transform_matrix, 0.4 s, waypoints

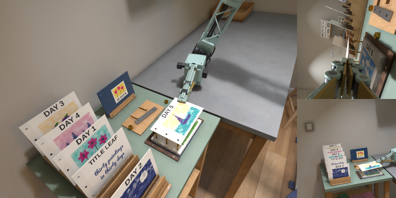R 804 7 86, -3 100 -8, -1 -8 -100, 1. Base. Camera 664 544 574, 36 -66 -66, -90 -42 -7
matrix: 0.999 -0.008 -0.031 0.804 0.031 -0.082 0.996 0.007 -0.011 -0.997 -0.082 0.086; gripper: 0.001
base: 0.000 0.000 0.000

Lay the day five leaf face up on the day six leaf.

matrix: 1.000 -0.013 -0.028 0.803 0.027 -0.082 0.996 0.007 -0.016 -0.997 -0.082 0.074; gripper: 0.000
